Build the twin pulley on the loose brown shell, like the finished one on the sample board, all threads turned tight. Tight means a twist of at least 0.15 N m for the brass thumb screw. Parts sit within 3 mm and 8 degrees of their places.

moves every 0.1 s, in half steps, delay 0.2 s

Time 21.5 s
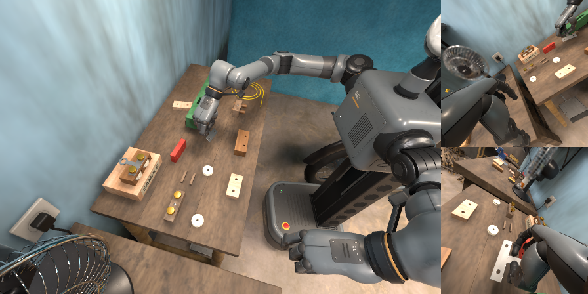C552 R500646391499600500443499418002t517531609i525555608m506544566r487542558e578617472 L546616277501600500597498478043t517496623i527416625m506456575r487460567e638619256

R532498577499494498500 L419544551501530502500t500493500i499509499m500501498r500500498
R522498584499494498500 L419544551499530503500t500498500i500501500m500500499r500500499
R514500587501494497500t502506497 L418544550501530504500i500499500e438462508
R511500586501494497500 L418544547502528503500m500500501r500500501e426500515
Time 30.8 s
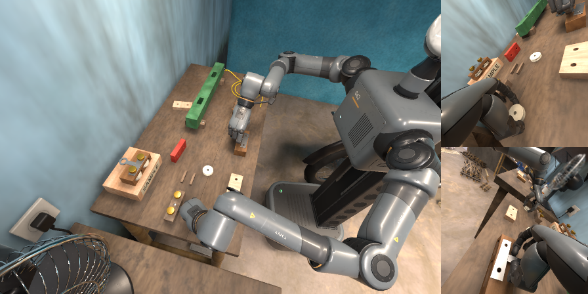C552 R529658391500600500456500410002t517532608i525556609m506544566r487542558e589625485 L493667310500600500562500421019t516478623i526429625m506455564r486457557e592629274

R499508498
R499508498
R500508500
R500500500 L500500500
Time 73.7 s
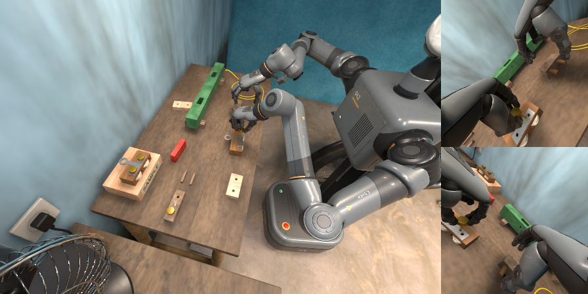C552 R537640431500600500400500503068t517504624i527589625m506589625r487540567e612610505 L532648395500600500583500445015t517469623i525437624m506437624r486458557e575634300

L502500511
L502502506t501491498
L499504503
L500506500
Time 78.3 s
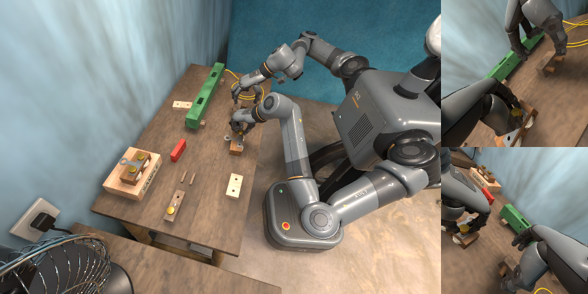C552 R537640431500600500400500503068t517504624i527589625m506589625r487540567e612610505 L532654397500600500583500445016t517469623i525437625m506437624r486458557e576637301

L500512500
L500508500
L500500500t501489497m500505498
Lt501488496i500506498
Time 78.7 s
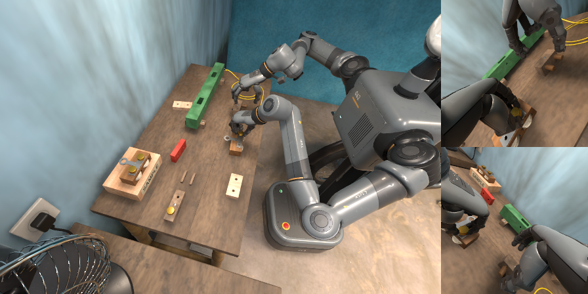C552 R537640431500600500400500503068t517504624i527589625m506589625r487540567e612610505 L533656397500600500583500445016t517470623i525437625m506437624r486458557e576638300

hold
Lt501488497
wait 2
R498504489492500498500 Lt500492498i500504499m500504498
R494510480483502497500 L500496500t500497500i500501500m500501500
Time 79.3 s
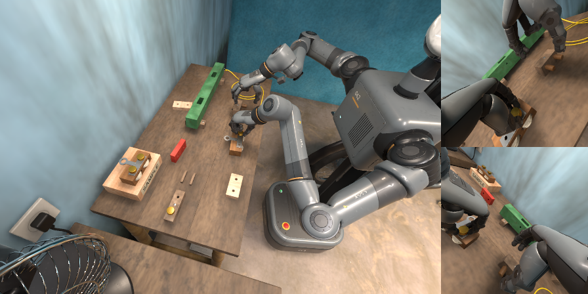C552 R537640431500600500400500503068t517504624i527589625m506589625r487540567e612610505 L533656397500600500583500445015t517469623i525437624m506437624r486458557e576638301

R492516469477502494500 L499474498t500501500i500499500m500499500
R489520462470502494500 L496452493i500499500m500499500
R490522456465504494500 L479450468498498501500t500501500i500498500m500498500
R489522454465504494500 L459462438498496501500t500503500i500496500m500496500r500501502
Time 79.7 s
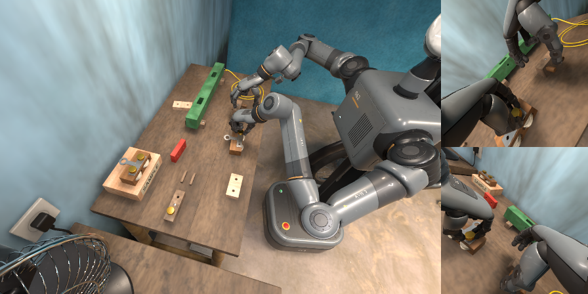C552 R535644423504598480400505504068t517504624i527589625m506589625r487540567e611614504 L532649396500600500583500445018t517471623i525436625m506436624r486458557e575636301

R488522453465504494500 L446480418500494500500t500510500i501490500m500491500r500501505
R488524453465506494500 L441492412500494500500t500511500i501490500m500490500r500501505
R490522456468506495500 L439496411500494500500i501492500m500492500r500501506
R492518462472506494500 L440496413500494500500r500501505
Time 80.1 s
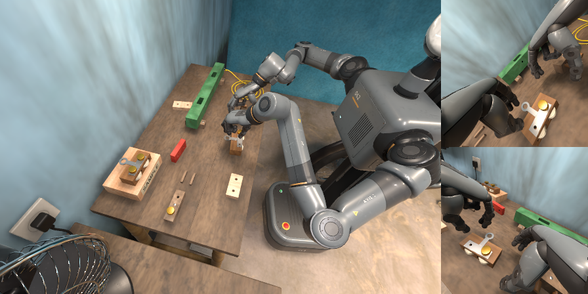C552 R533648413507591458401510506068t517504624i527589625m506589625r487540567e610623502 L521645381500600500585500448034t517478624i526428625m506428624r487459561e578632292

R492514474479504497500 L441498414500494500500r500501504
R496510483487502499500 L441498412500494500500
R499506491493502500500 L441496412500492500500r500500501
L440496413500492500500r500500501
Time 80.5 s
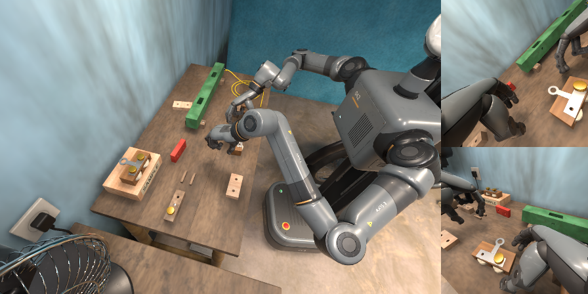C552 R531651406508582444401514507068t517504624i527589625m506589625r487540567e610629500 L507645359500600500588500452041t516482624i526424625m506424624r487460566e583630285

R500500500500500500500 L440496413498494501500
L440496413499494503500e506480484
L440496413501494502500
L441496412500494500500
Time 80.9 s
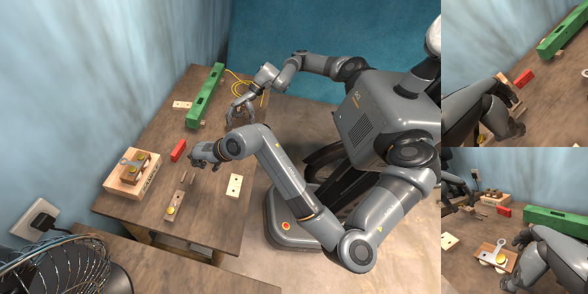C552 R531651406508582443401514507068t517504624i527589625m506589625r487540567e610630500 L495644342500600500590500456042t516482624i526424625m506424624r487460567e585627281

L441496414500494500500
L442496416498494501500
L444504419498494501500
L451512429501494502500
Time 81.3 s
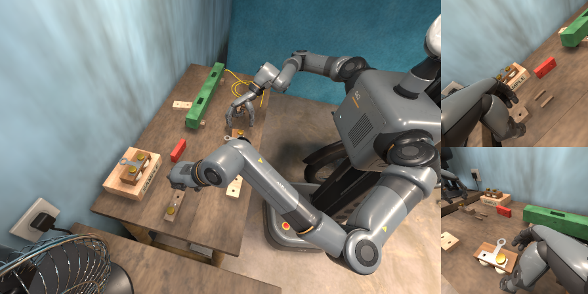C552 R531651406508582443401514507068t517504624i527589625m506589625r487540567e610630500 L481644321500600499592500461042t516482624i526424625m506424624r487460567e583623281

L470528455
L488536482498498501500
L498528497
hold
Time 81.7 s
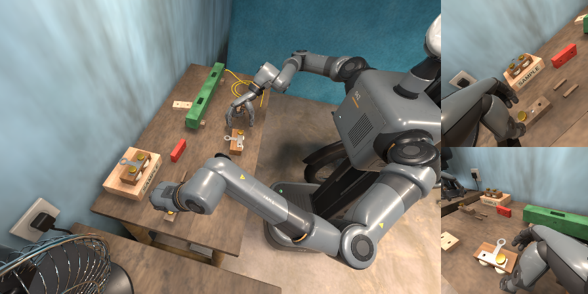C552 R531651406508582443401514507068t517504624i527589625m506589625r487540567e610630500 L475650313500600500593500463042t516482624i526424625m506424624r487460567e581623283

hold
hold
hold
R493514497500498500500 L494508502
R487528494500496500500t500503500i500498500m500497500 L489518502t500497500i500503500m500502500
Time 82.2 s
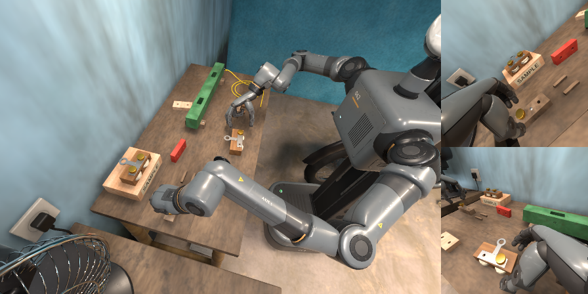C552 R531651406508582443401514507068t517504624i527589625m506589625r487540567e610630500 L475650313500600499593500463042t516482624i526424625m506424624r487460567e581624283

R487534492500496500500i500499500m500499500 L489522502t501496500i500502500m500501500
R493532493t500510500i500496500m500495500r500500498 L493522500t501489498i500505499m500505499r500500498
R497528495500498500500t500502500m500497500r500500499 L497520499t500498500i500501500m500501500r500499500
R499524496t500508500i500496500m500495500r500500499 L500516500t500492498i500505499m500505499r500500498
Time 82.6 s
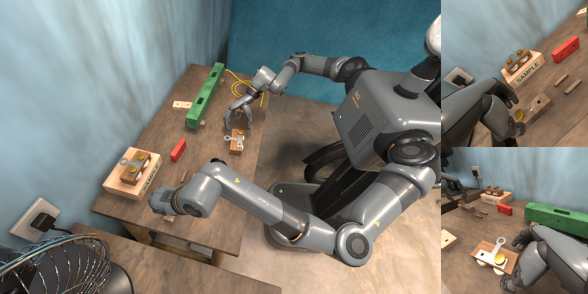C552 R529657405509582443401514504065t517507624i527588625m506588625r487540567e609633498 L473654313500600499593500463037t517480624i526426625m506425624r487460567e580625285

R501514497t500498500i500499500m500499500r500500501 L500510500t500505501i500499501m500499501r500500501
Rm500501500 Lt500504501
Rt500496500 Lm500498501
Rt500502500i500498500m500497500 Lt500498500i500503500m500503500
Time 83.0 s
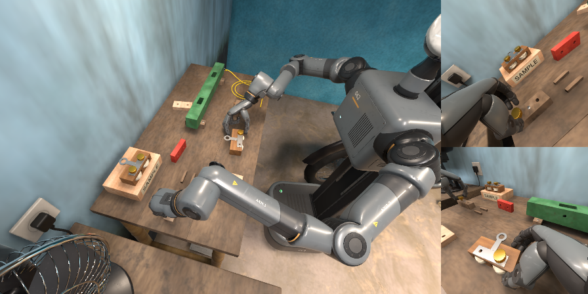C552 R528661404510582443401514504057t517511624i527584625m506584625r487540566e609634497 L473657313500600499593500463033t517477623i526428625m506427625r487460566e580626285

Rt500509500i499492500m500490500 Lt500491500i499509500m500509500
Rt500512500i499489500m500488500 Lt500487500i499513500m500512500
Rt500511500i499488500m500489500 Lt500498500i500502500m500501500
Rt501503499i500501499m500499499 Lt501491497i500505498m500504498r500500499
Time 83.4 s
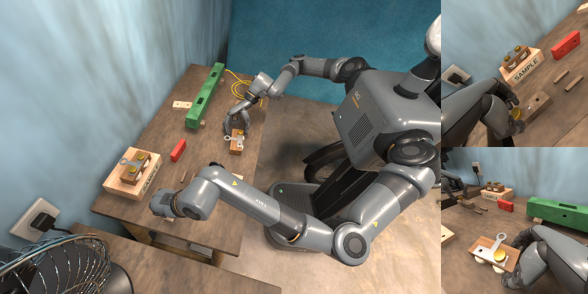C552 R528661404510582443401514504047t517515624i526578625m506578625r487540567e609634497 L473657313500600499593500463020t517472624i525435625m506434625r487460566e580626285

Rt501512498i500498499m500496498r500500497 Lt502483494i499508496m500507496r500500497
Rt502522495i500494498m500492496 Lt502477492i499513496m500512496
Rt502522496i499491499m500490497r500500497 Lm500511496r500500497
Rt502523495i499488498m500486497r500500497 Lr500500497
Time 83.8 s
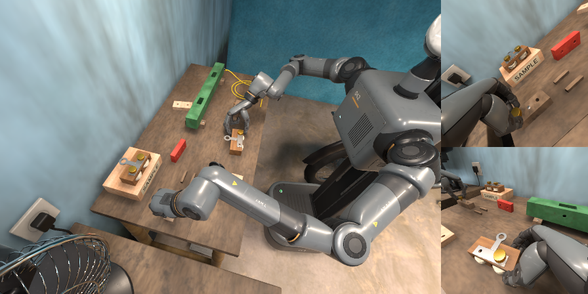C552 R528661404510582443401514504045t517517623i526578624m506578624r487540565e610634497 L473657313500600499593500463015t517468623i525437624m506436624r487460564e580626285

Ri499487498r500500497
Rr500500497 Lr500500497
Rt502523495r500500497 Lr500500497
hold
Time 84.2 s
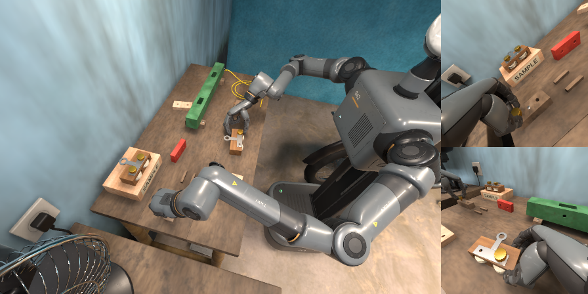C552 R528661404510582443401514504044t516517623i526577624m506577625r487540561e610634497 L473657313500600499593500463015t517468623i525437624m506436624r487460561e580626285

Rr500501497 Lr500499498
L501492502
L503484501
Ri499489498r500501499 L502478499r500499498
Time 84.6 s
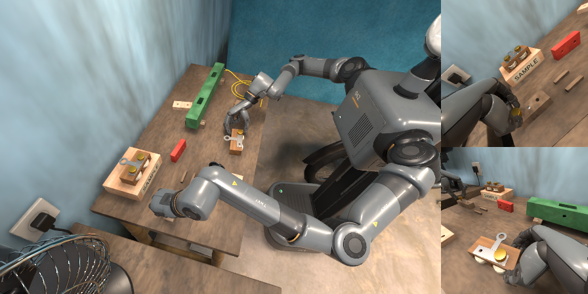C552 R528661404510582443401514504044t516517623i526577624m506577625r487541558e609634497 L473656313500600499593500463015t517468623i525437624m506436624r487459558e580626285

L500472500
L501454502
L506438506
L526440528500502500500
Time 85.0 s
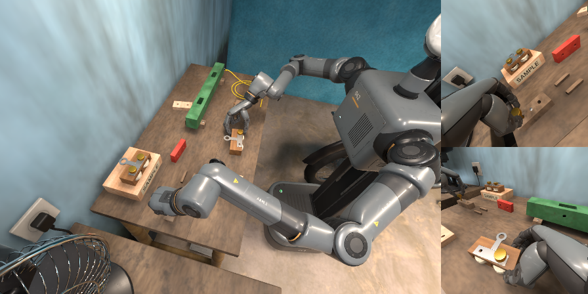C552 R528661404510582443401514504044t516517623i526577624m506577625r487542557e610634497 L473651313500600499593500463015t517468623i525437624m506436624r487458556e580623285

L547454553500506500500e513490480
L562474572500508500500
L567490580500508500500
L570500581499506498500
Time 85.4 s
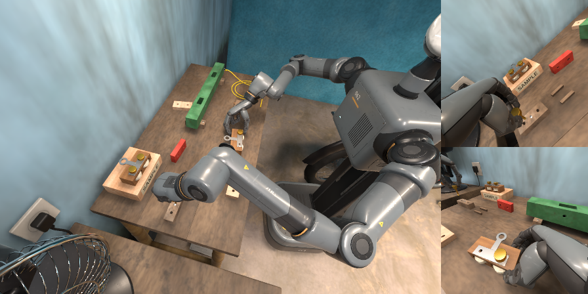C552 R528661404510582443401514504044t516517623i526577624m506577625r487542557e609634497 L481640323499600499592500460015t517468623i525437624m506436624r487458556e582621282

L570502581501506497500
L570500583502508499500
L570500583502508499500
L570500583500508500500
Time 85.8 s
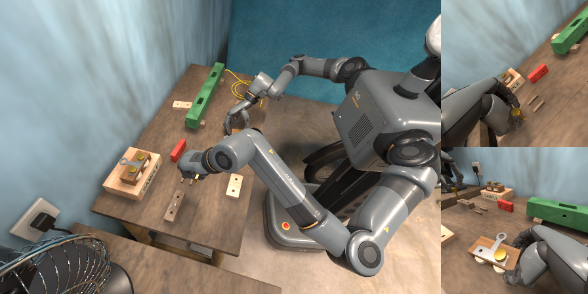C552 R528661404510582443401514504044t516517623i526577624m506577625r487542557e609634497 L497640341499600499589500455015t517468623i525437624m506436624r487458556e585625280

L569500582500508500500
L569500582499508498500
L570500583501508497500
L570500583500508500500
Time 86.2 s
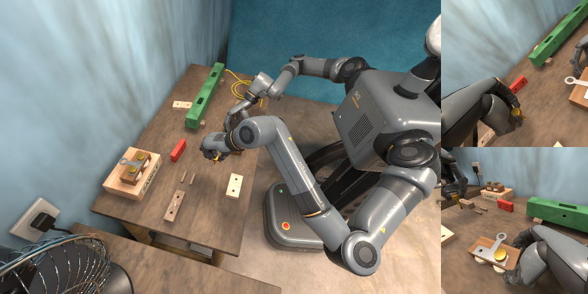C552 R528661404510582443401514504044t516517623i526577624m506577625r487542557e609634497 L512640359499600499587500450015t517468623i525437624m506436624r487458556e584628282

L570502581500508500500
L565506577502508499500
L557512568502506499500
L536528543500504500500
